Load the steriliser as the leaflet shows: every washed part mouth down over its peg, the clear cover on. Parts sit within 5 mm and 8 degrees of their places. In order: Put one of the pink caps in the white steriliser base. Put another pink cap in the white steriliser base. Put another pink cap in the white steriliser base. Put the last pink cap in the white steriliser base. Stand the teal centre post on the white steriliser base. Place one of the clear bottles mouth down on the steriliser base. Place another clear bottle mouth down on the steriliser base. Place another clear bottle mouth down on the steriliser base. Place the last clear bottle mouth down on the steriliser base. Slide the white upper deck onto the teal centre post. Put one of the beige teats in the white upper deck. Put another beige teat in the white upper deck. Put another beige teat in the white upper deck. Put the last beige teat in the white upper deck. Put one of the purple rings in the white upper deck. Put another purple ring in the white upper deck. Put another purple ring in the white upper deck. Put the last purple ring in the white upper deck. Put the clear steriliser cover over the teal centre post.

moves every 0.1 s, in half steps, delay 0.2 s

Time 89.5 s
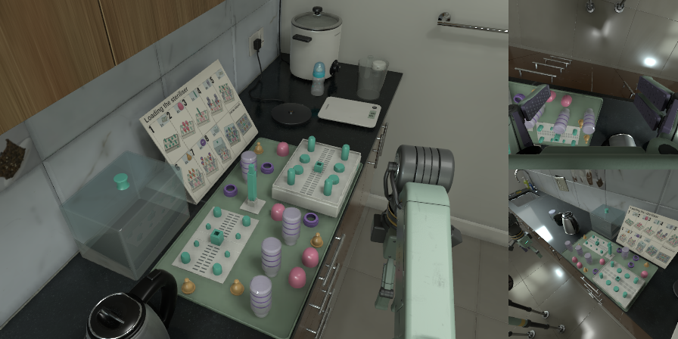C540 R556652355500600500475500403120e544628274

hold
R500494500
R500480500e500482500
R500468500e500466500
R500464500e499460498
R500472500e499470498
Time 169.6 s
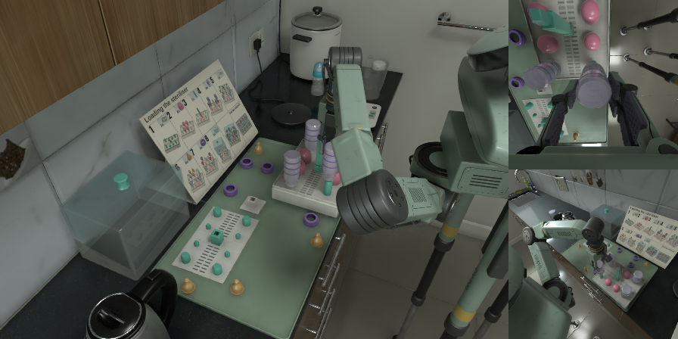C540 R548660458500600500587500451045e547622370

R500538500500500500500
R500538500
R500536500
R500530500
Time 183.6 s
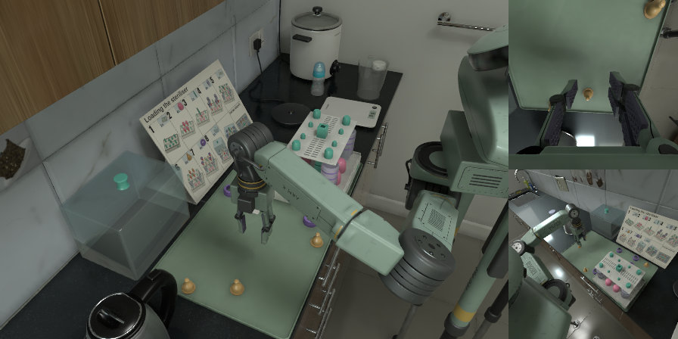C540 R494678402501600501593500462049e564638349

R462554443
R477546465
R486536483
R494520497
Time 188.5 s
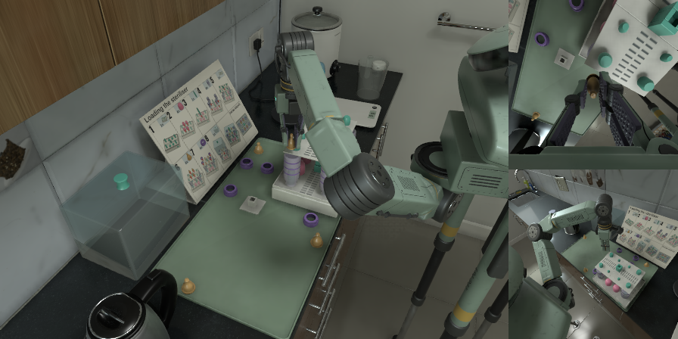C540 R524649466500600499600500508018e541618383

R532512567502492499500e463512558
R521520543e471518538
R510520519e485514515
R504510507e495506503
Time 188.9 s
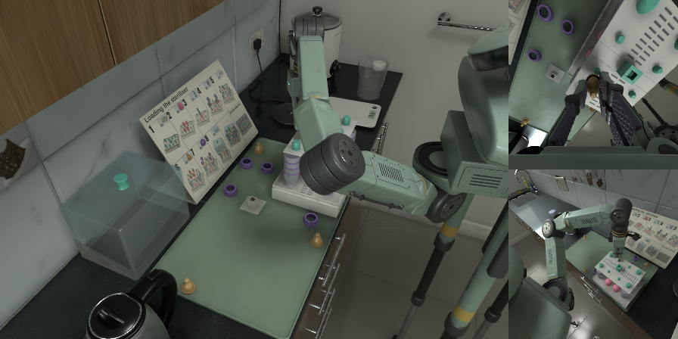C540 R532652481500600499599500514018e533620396

hold
R500500500500498500500
R499500498
hold
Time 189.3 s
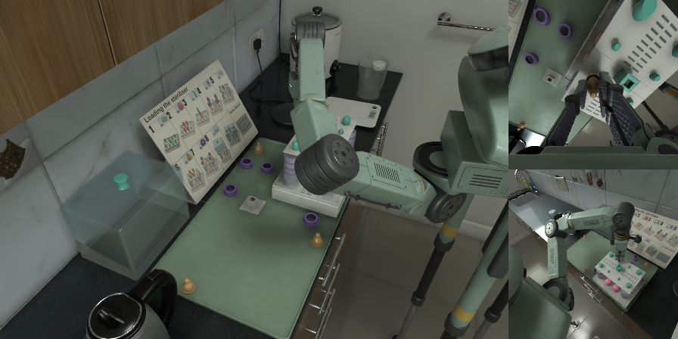C540 R532652482500600500599500515018e532621396

R498508501
R498522501
R498528501
R500526500
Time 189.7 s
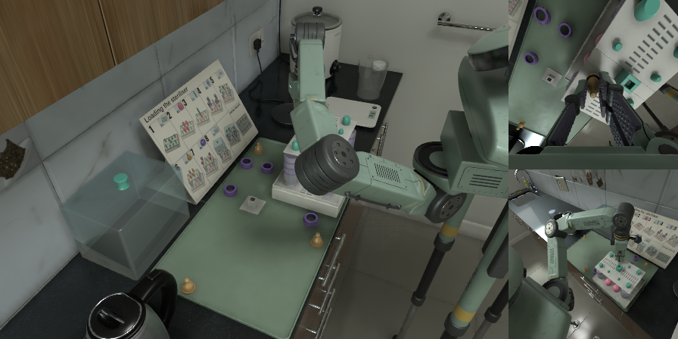C540 R532655482500600500599500515018e532621396

R500516500
R500508500
hold
hold
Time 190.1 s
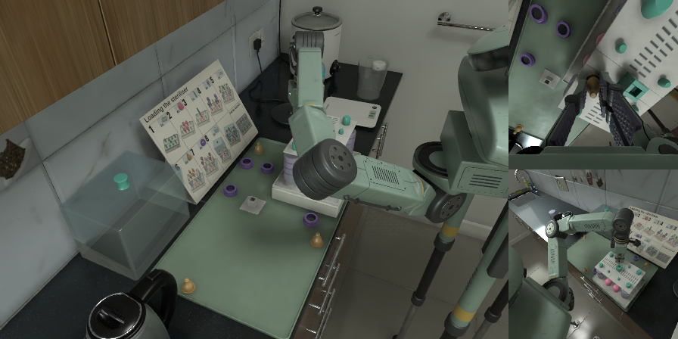C540 R532658482500600500599500515019e531623395

R500500500500500500520
hold
hold
hold
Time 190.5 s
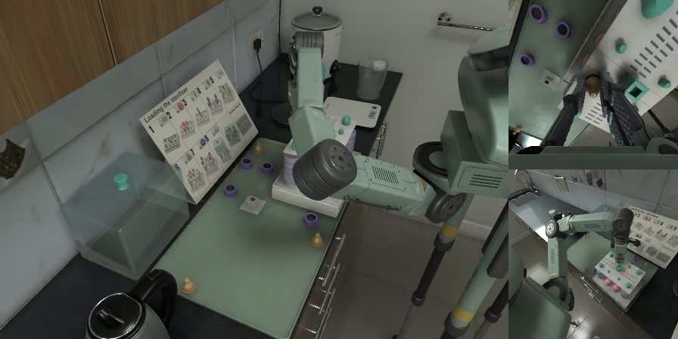C540 R532658482500600500599500515025e531623395

hold
hold
hold
R500484500
R500462500
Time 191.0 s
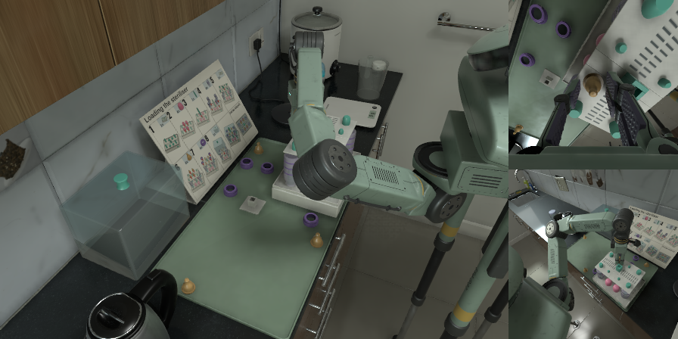C540 R532658482500600500599500515040e531623395

R495448507500498500500
R486444521500492500500
R472462540500486500500
R460490556501480502500e479504562
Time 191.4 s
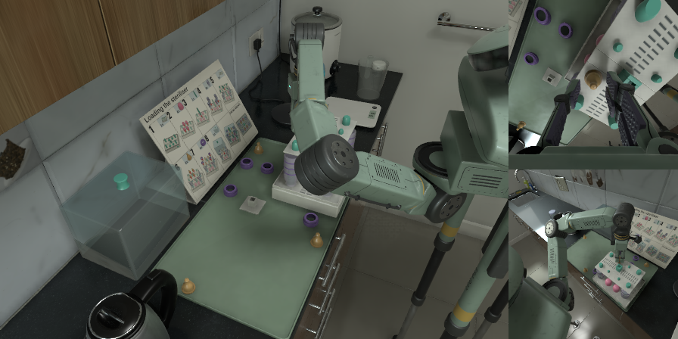C540 R531650483500600500599500516040e532618399

R452522567501474502500e468524567
R449550573500468500500
R449564570500464500500
R452568567501462502500
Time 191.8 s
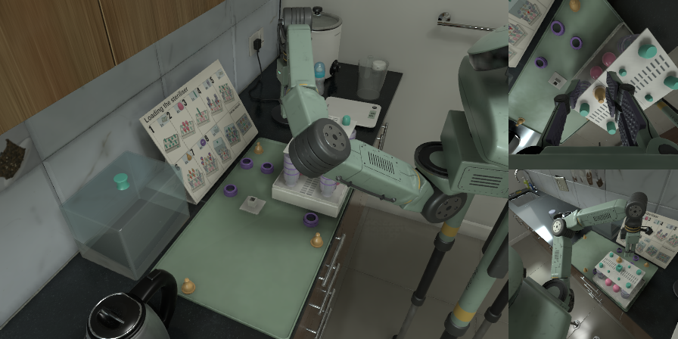C540 R520652497501600500593499536040e528620413

R454572566501462502500
R454574566501462502500
R455578563501462502500
R456580562501464502500
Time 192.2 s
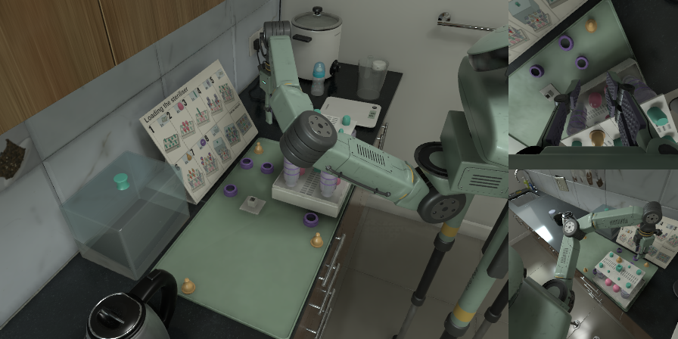C540 R510666512501600499580500560040e525625425

R459584559502468504500
R464586551502472504500
R475572534503482501500
R487556518503490501500
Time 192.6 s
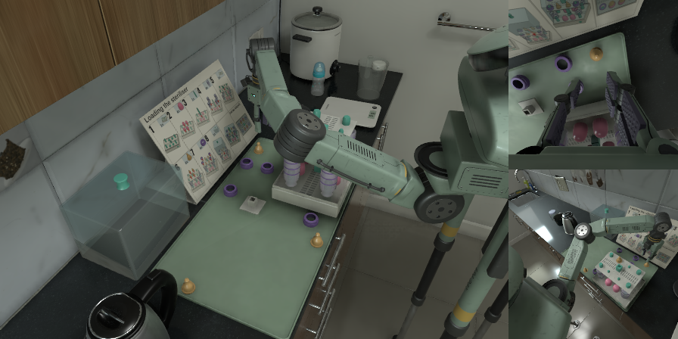C540 R503681523500600499565501576040e522632437

R495534507
hold
hold
hold
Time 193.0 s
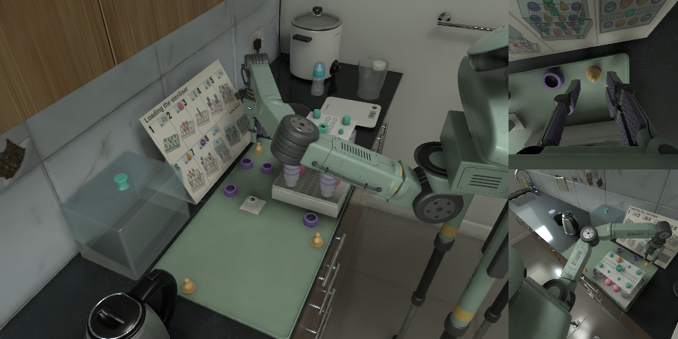C540 R500691527500600500560500580040e521636439

R500514500500500500509
R500530500
R500544500
R500546500
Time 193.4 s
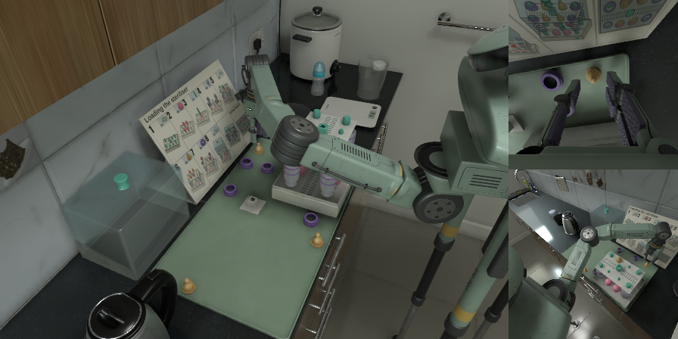C540 R500695527500600500560500580044e520637438

R500542500
R500530500
R500514500
hold
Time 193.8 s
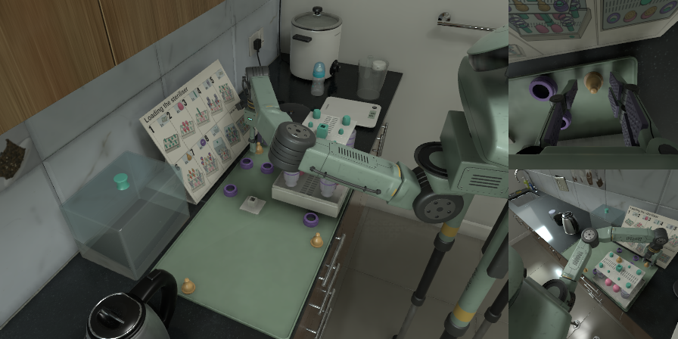C540 R500703527500600500560500580049e519641438

hold
R500500500500500500466
hold
hold
hold
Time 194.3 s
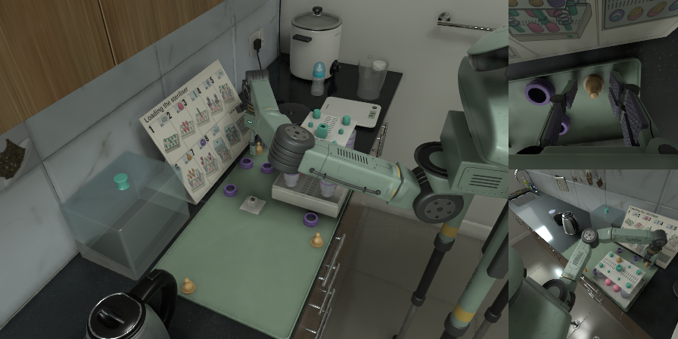C540 R500704526500600500560500580045e519641438

hold
hold
hold
hold
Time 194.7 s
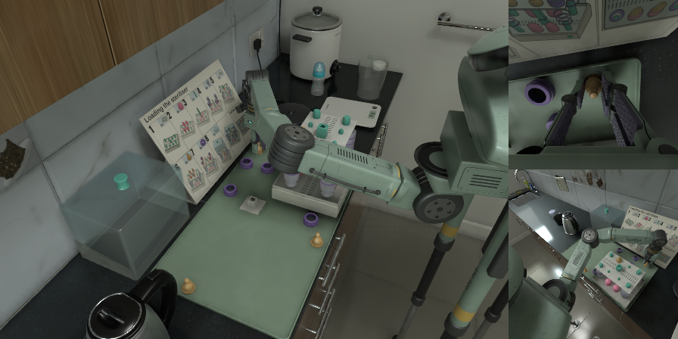C540 R500704527500600500560500580023e519641438

hold
hold
R500496500
R502476499
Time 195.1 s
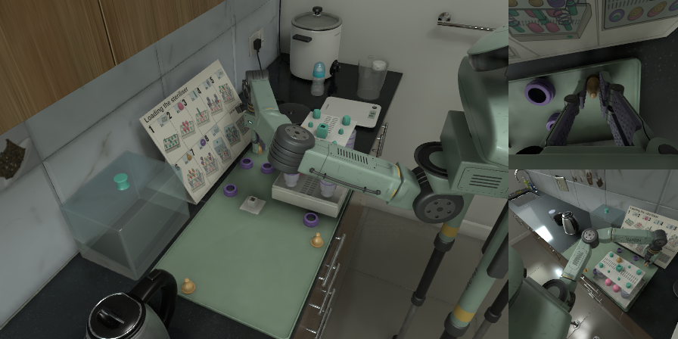C540 R500704527500600500560500580018e519641438

R504452498
R510426493
R520408487
R536400478
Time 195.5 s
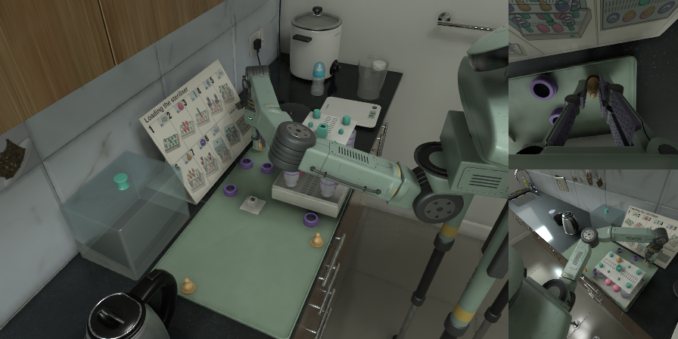C540 R501697526500600500560500580018e520637437

R547402470e511466474
R553410464e506480469
R558418460e511472469
R565422456e518462465
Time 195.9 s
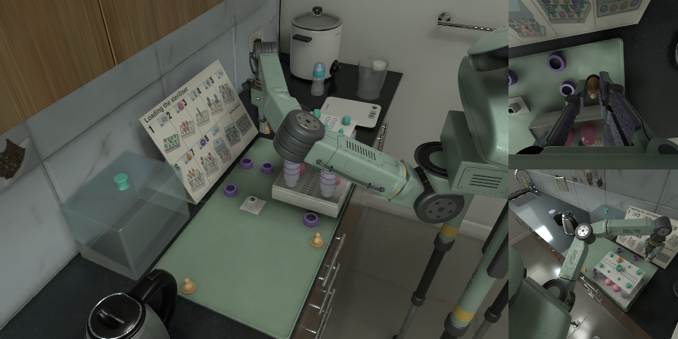C540 R509675521499600501560500580018e523629431

R570424453e517464464
R575428450e508484468
R575436450e507490471
R576446448e514480467
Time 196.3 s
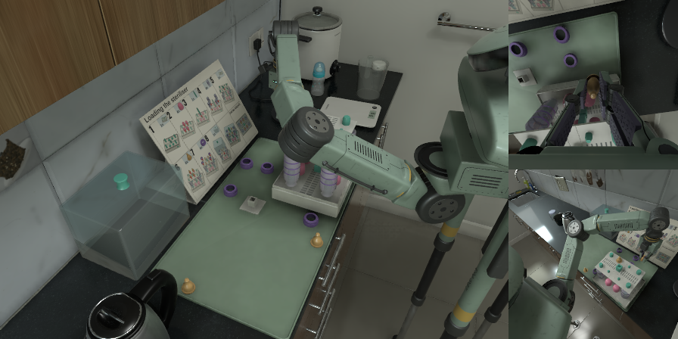C540 R525656510499600501560500580018e526622423

R583450444e519472463
R589464441
R592482439
R585504443
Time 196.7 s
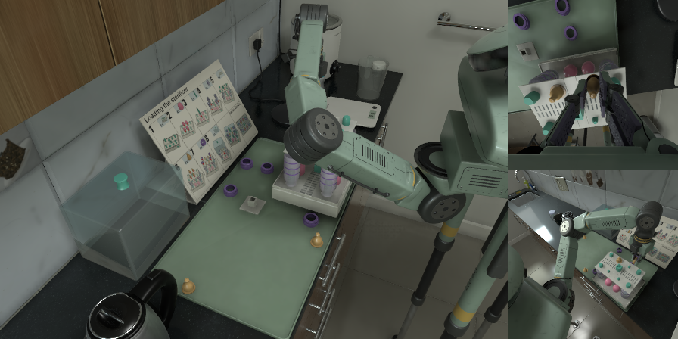C540 R543646498499600501560500580018e530617414

R575520450
R551534468
R525538484
R509526495
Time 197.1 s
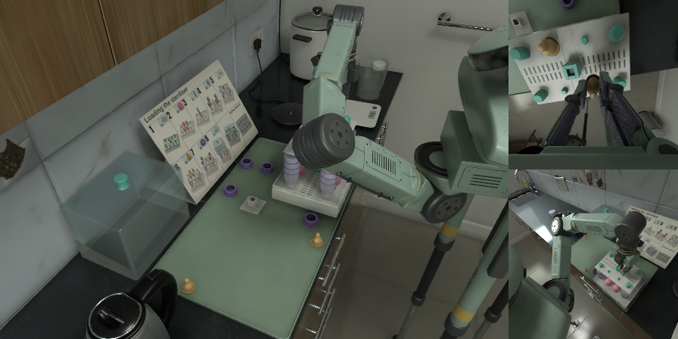C540 R558649487498600500560501580018e532616406

hold
R502500499
hold
R500502500
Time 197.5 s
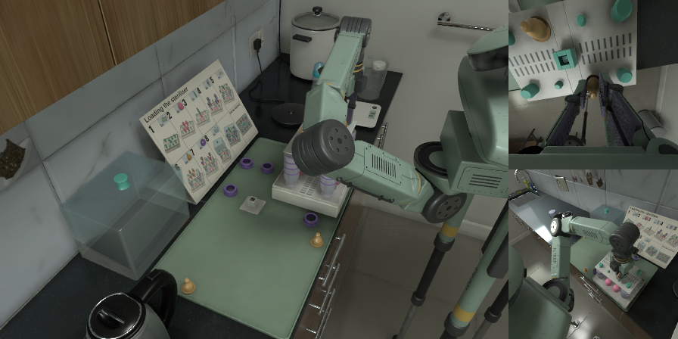C540 R560652487500600500560500580018e531617405

R497514499
R497524499
R498528501
R500524500
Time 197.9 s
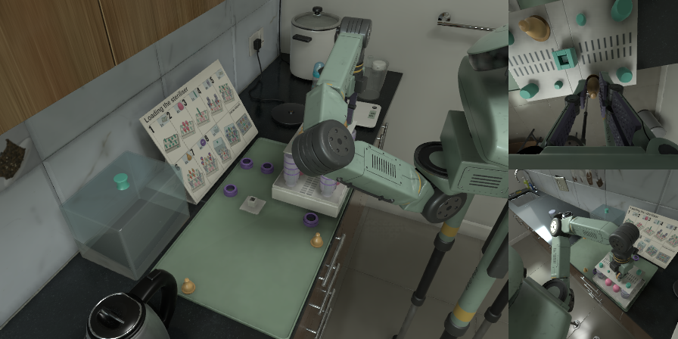C540 R559654487500600500560500580018e531618404

R500516500
hold
hold
hold
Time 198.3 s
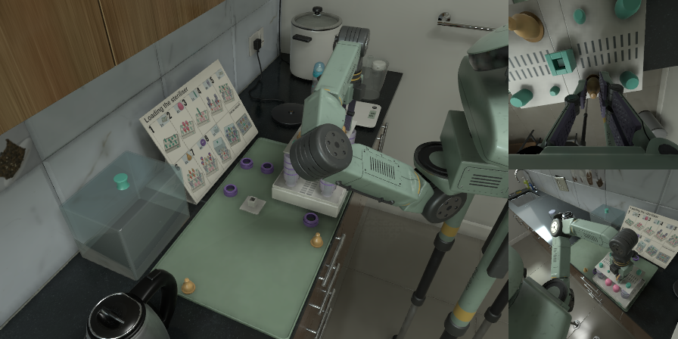C540 R559658487500600500559500580019e530620404

R500500500500502500529
hold
R500500500500500500500
hold
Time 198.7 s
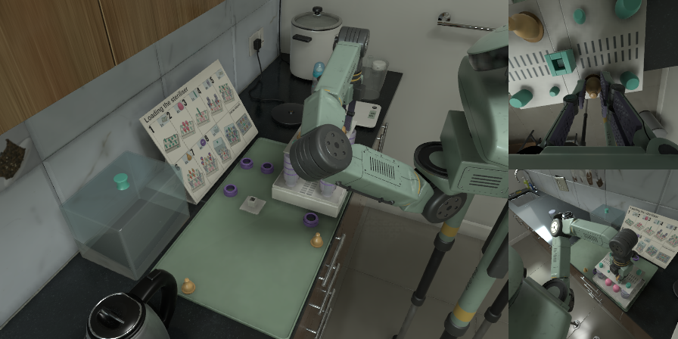C540 R559658487500600500560500580026e530620404

hold
hold
R500496500
R500476500e501496506
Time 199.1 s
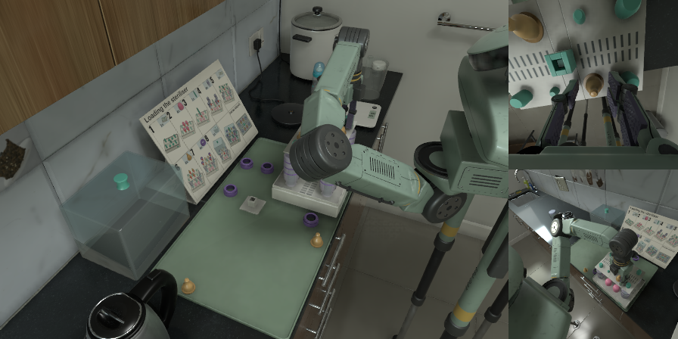C540 R559658487500600500560500580049e530620404

R500458496
R493450479500498500500
R484454454500494500500
R474466426500492500500
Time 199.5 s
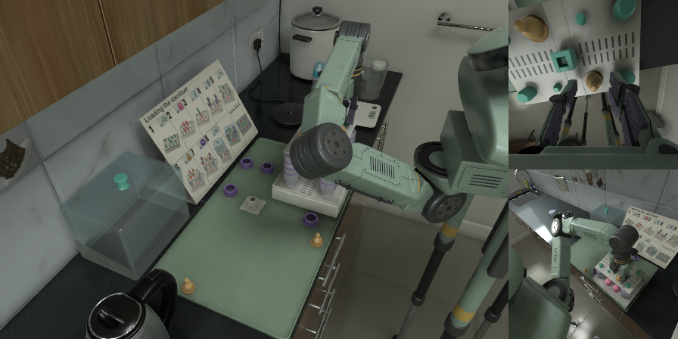C540 R559651485500600500559500580049e531618403

R468480406500488500500
R464492395497486499500e517542409
R463502393497484499500e534536402
R464516395497484499500e557528390
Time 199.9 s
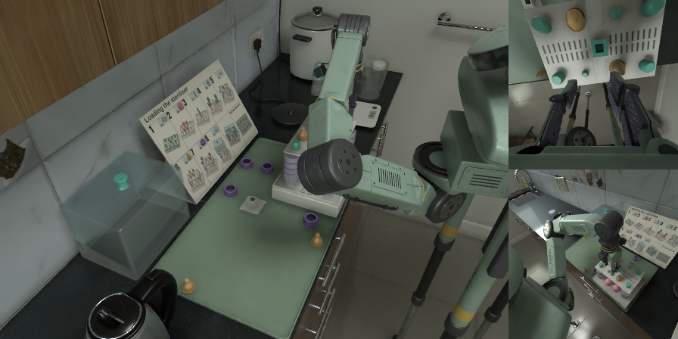C540 R553646469500600501554499584049e534624386

R466528398498484501500e581516388
R467542402498482501500e596514391
R469552410497482499500e597514407
R472566418497484499500e590524422
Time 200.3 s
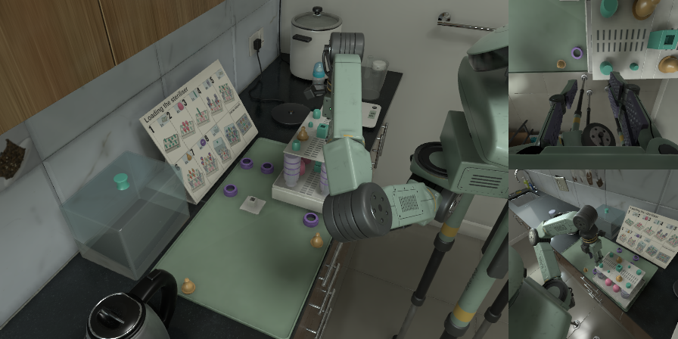C540 R545650446500600501543500590049e551629362

R475578425500484500500e590524435
R480590438501484502500e578530447
R485594456499488503500e566518462
R488600470498490501500e547522473
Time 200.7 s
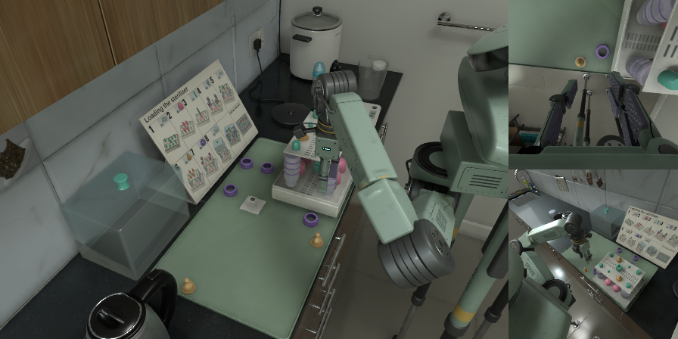C540 R539668428500600500530499595049e569635347

R493598479e525532480
R497578490501496502500e510534485
R499550498501498502500e502522492
R500526500e497512499
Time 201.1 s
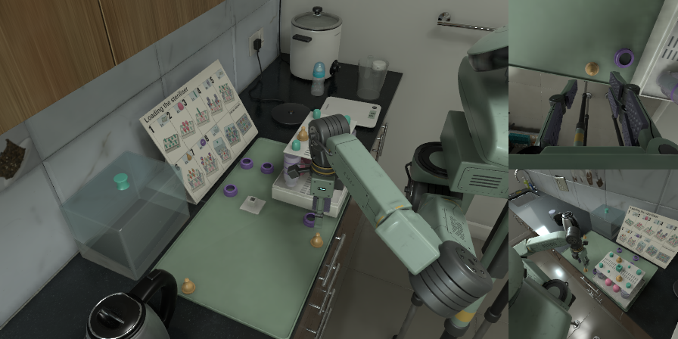C540 R537687423501600500525500597049e576641342

hold
hold
hold
R500514500
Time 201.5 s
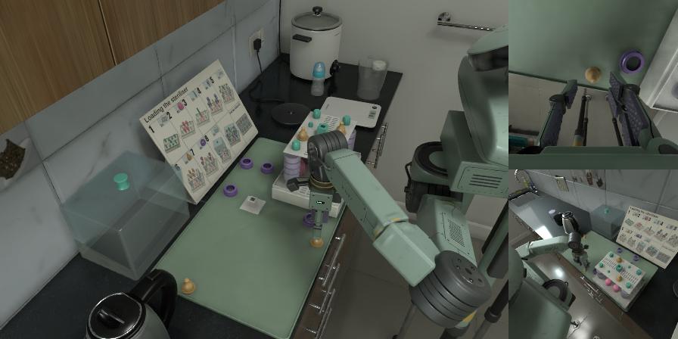C540 R537692423500600500525500597049e576643342

R500530500
R500542500
R500544500
R502538499
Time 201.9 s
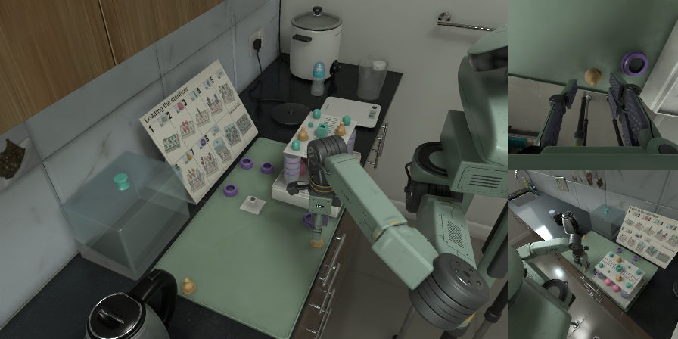C540 R537697423500600500525500597049e575645341

R500528500
R501514502
hold
hold
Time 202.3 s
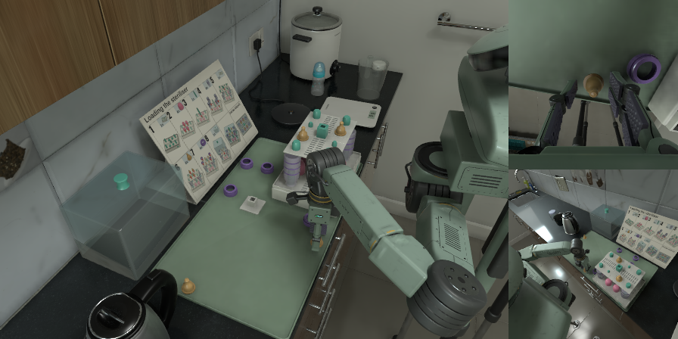C540 R537703423500600500525500597049e575648341

hold
R500500500500500500466
hold
hold
hold
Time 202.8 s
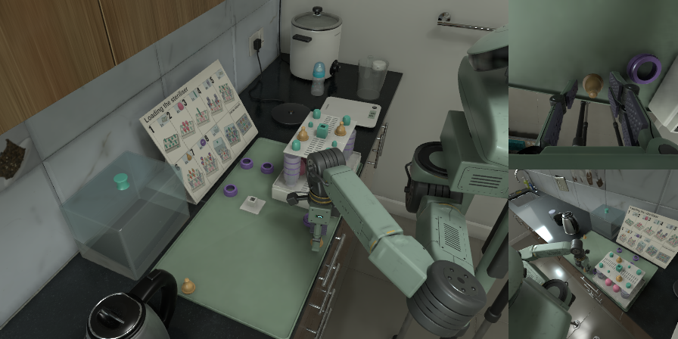C540 R537703423500600500525500597043e575648341

hold
hold
hold
hold
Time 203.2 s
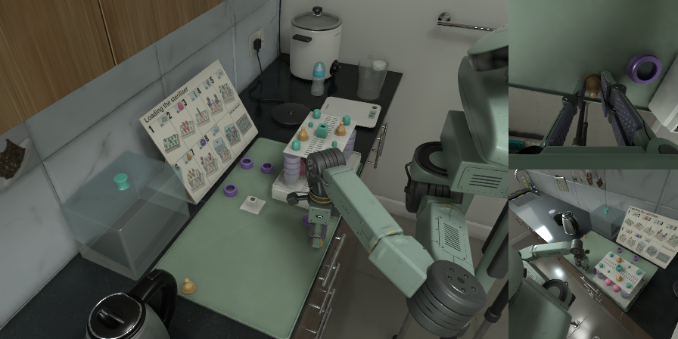C540 R537703423500600500525500597021e575648341

R500488500
R500468500
R500442500
R500418504
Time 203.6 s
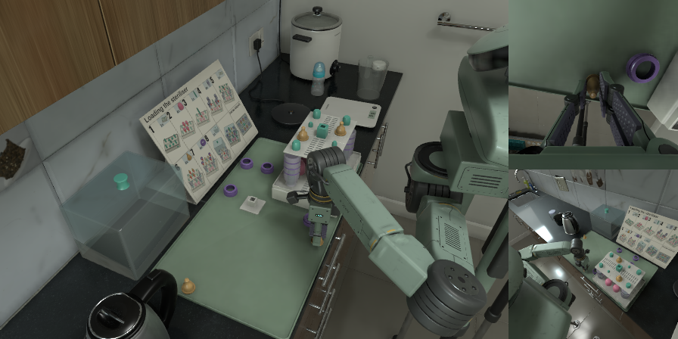C540 R537700423500600500525500597019e575646341

R502402508500504500500
R504398516499514498500
R507398521499524498500
R509404529499530498500
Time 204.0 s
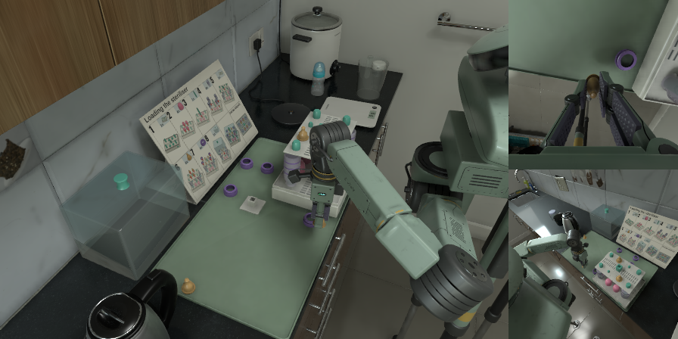C540 R538680425499600500529500596018e575637344

R510414535500534500500
R511422542500536500500
R514432547499538498500
R516442555499538498500
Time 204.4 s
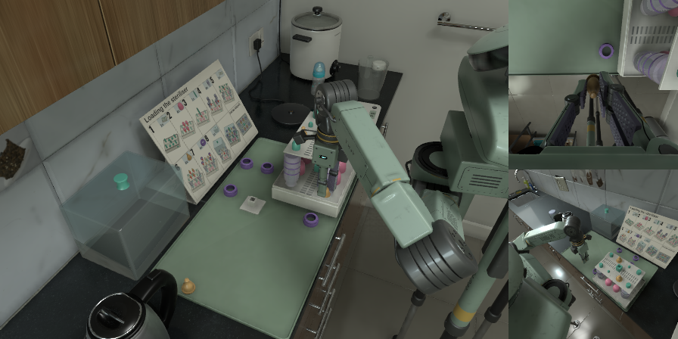C540 R540661432499600500552500586018e567629351

R518452563500538500500
R522464570502536499500
R524476578502536499500
R525488584500536500500
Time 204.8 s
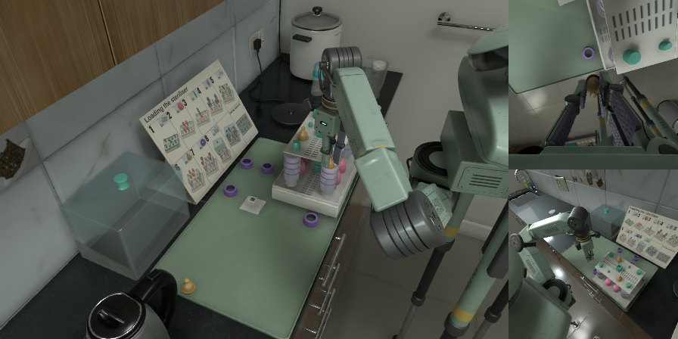C540 R545650445500600500573500568018e557621362

R526498586500536500500e445478575
R528506590502534499500e427498587
R523514576502526499500e437506577
R516520555502516499500e455510556
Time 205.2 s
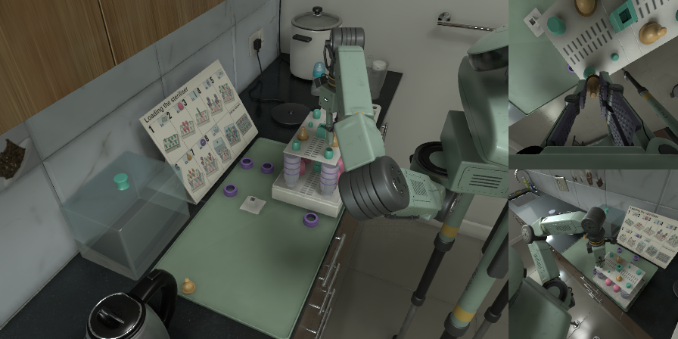C540 R550649464500600499589500546018e544617379

R508518527e472514529
R503508510e486512512
hold
R500500500
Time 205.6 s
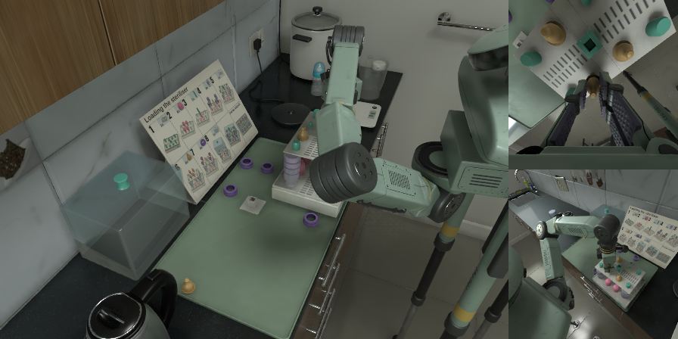C540 R553652472500600500592500540018e538619387

hold
R498508501
R498520501
R498528501
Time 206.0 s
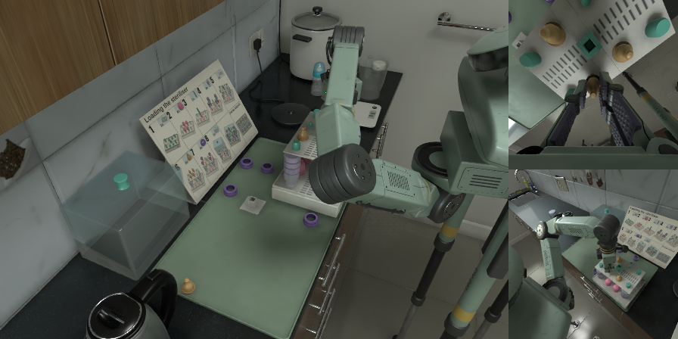C540 R552653472500600500592500540018e537619387

R500528500
R500520500
R500510500
hold
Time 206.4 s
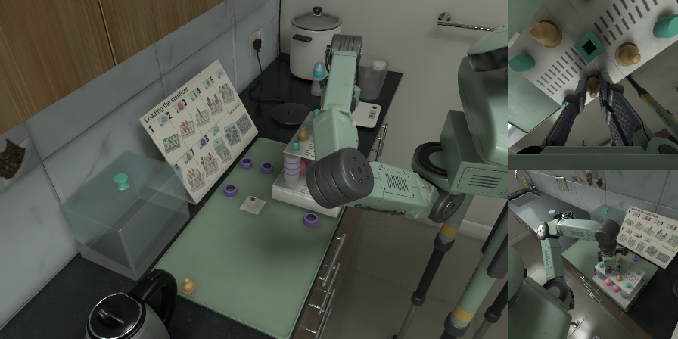C540 R552658472500600500592500540019e536621386

hold
R500498500500502500500
hold
R500500500
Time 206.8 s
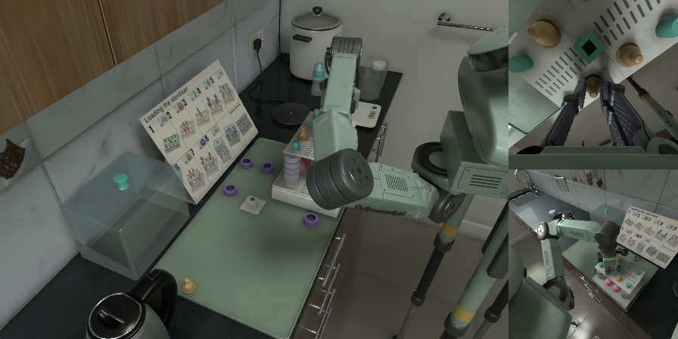C540 R552658472500600500592500539021e536621386

R500500500500500500527
hold
R500500500
hold
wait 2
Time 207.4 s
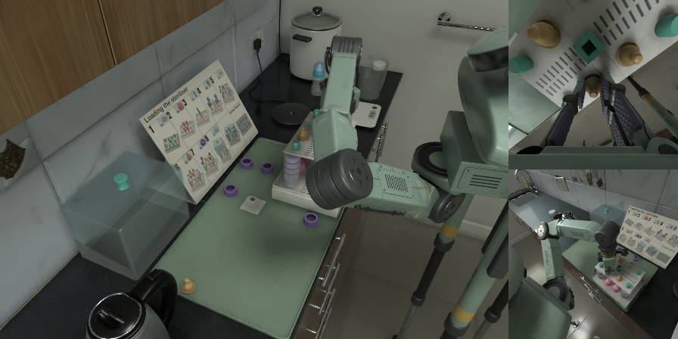C540 R552658472500600500592500539026e536621386

hold
hold
hold
hold
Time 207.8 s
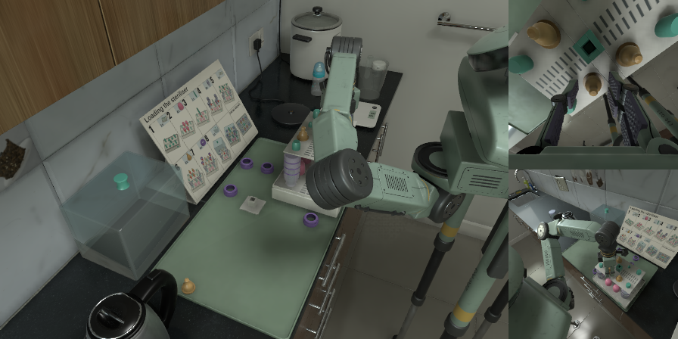C540 R552658472500600500592500539049e536621386

R500488500
R500468500
R492452493
R480448484498502501500
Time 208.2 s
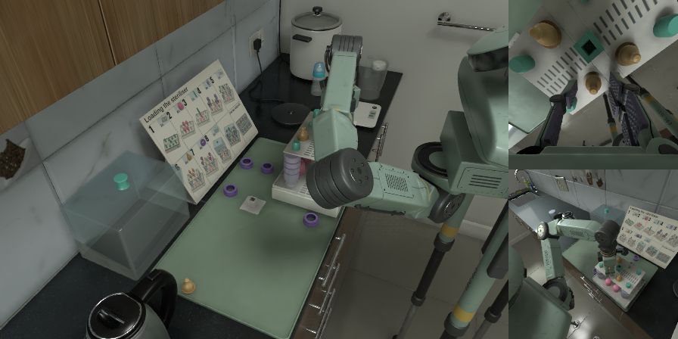C540 R552655472500600500592500539049e537620387

R460456467497508499500
R438474447495512498500
R424492434495514498500
R420508432495516498500e511528453
